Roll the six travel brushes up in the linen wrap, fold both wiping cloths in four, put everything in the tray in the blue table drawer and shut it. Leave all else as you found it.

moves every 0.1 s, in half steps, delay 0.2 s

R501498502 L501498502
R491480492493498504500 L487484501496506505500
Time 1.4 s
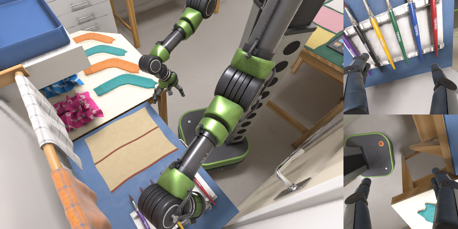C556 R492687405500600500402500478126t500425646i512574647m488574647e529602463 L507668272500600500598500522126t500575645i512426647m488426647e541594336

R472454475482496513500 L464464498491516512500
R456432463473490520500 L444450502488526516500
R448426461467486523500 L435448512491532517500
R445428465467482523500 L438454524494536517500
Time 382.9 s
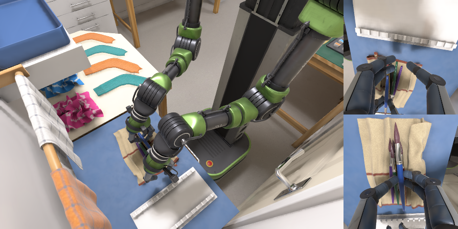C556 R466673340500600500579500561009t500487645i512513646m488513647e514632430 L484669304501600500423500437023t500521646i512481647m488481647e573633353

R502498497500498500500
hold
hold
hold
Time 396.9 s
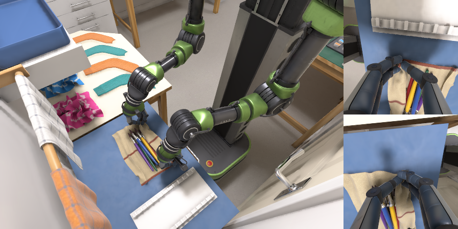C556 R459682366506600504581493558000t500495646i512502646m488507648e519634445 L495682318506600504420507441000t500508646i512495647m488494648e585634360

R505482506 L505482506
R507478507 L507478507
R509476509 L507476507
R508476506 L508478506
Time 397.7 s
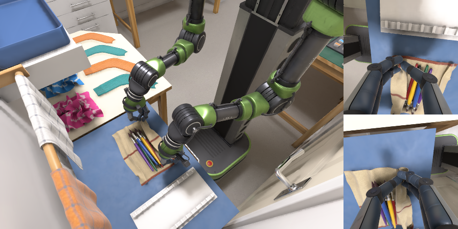C556 R461677367505600504581493558000t500495646i512501646m488507648e520634446 L496676320506600503420507441000t500507646i512496647m488495648e587634360

hold
hold
hold
hold
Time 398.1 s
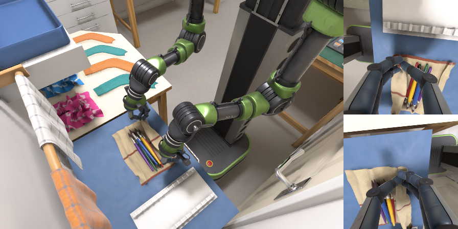C556 R462675368505600504581493558000t500495646i512501646m488507648e520634447 L497675320506600504420507441000t500507646i512496647m488495648e587634360

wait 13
R504496505 L505498503
R507494507499500502500 L508494506499500502500
R514490512498500503500 L514490512498500503500
R518488516497500505500 L518486516497500505500
R523484519497502505500 L523486516497500505500
R525486520497502505500 L526486519497500505500
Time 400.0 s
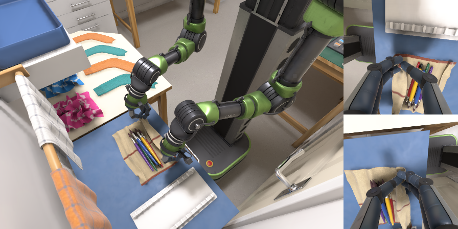C556 R463674369504600503581495558000t500495646i512501646m488507648e521634448 L498674321505600503420505441000t500507646i512496647m488495648e588634361

R528488520497502505500 L526488519497500505500
R527492521497502505500 L528492520497500505500
R527498521 L528498520
R527504521499500502500 L527504521
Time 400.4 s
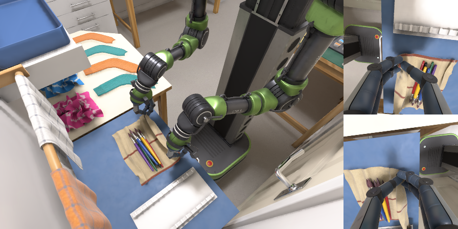C556 R467672373501600501582499557000t500496646i512501646m488507648e525634454 L502672324501600500420501441000t500507646i512496647m488495648e594634363

R527508521 L527510521
R525512523 L525512520
R525514523 L526514519
R525514520 L526514519
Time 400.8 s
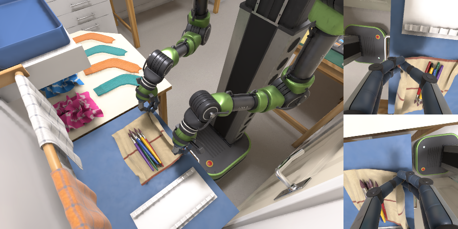C556 R472673376500600500582500557000t500495646i512501646m488507648e528634459 L507673328500600500420500441000t500507646i512500645m488495648e601633365

R523516519 L526516519
R523518519 L524516517
R523518519 L524516517
R520516517 L520516517
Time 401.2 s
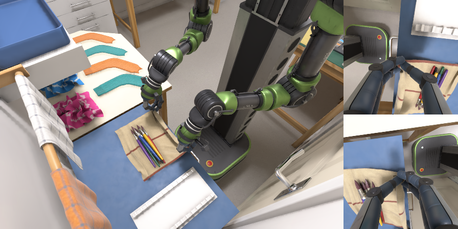C556 R476676380500600500582500557000t500496646i512501646m488507648e530633465 L512676331501600500420500441000t500507646i512500645m488495648e607632366

R515512513 L517514514
R512510511 L513510509
hold
L503502502
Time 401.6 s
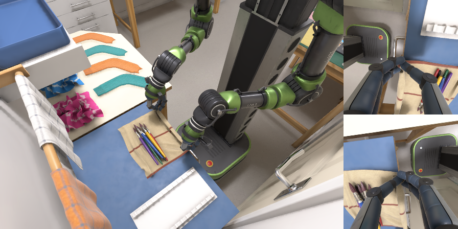C556 R479679383500600500582500557000t500495646i512501646m488507648e532632469 L515678334501600500420500441000t500507646i512500645m488495648e611631367

R502500501
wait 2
R503500502 L503500502
R505500503 L505500503
R509502509 L509502509
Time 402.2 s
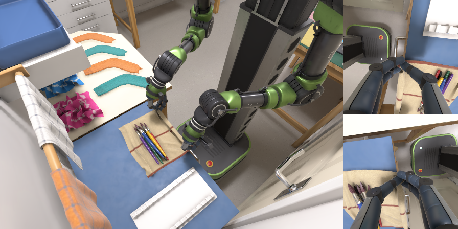C556 R480679383500600500582500557000t500495646i512501646m488507648e532631470 L515679334501600500420500441000t500507646i512500645m488495648e612630367

R510504510 L510502510
R514504512 L514504512
R514504512 L514504512
R514504512 L514506512
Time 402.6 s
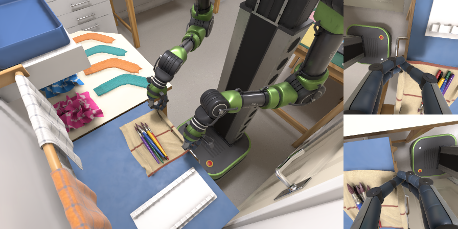C556 R481680384500600500582500557000t500495646i512501646m488507648e533631472 L516679335501600500420500441000t500507646i512500645m488495648e614630367

R512504511 L512504511
R510504510 L509504509
L507502507
R505500503
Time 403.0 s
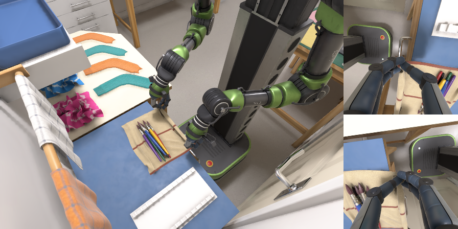C556 R483680386500600500582500557000t500495646i512501646m488507648e533630474 L519680337501600500420500441000t500507646i512500645m488495648e616629367

hold
R502500501
hold
hold
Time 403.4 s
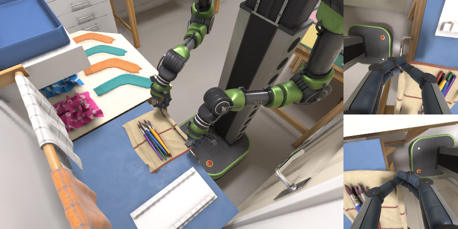C556 R484681387500600500582500557000t500495646i512501646m488507648e534630475 L519681338501600500420500441000t500507646i512500645m488495648e617629367

hold
Ri500492496 Lm500513494
Rt500507495i500499498m500492495 Lt500494496i500500499m500506496
Rt500492499i500512501m500505498 Lt500507499i500487501m500493498
Rt500485500i500518501m500515499 Lt500516500i500483501m500484499
Rt500481500i500519501m500516499 Lt500517501i500483501m500483499
Li500486501
Rt500493500m500506500 Lt500505500m500494500
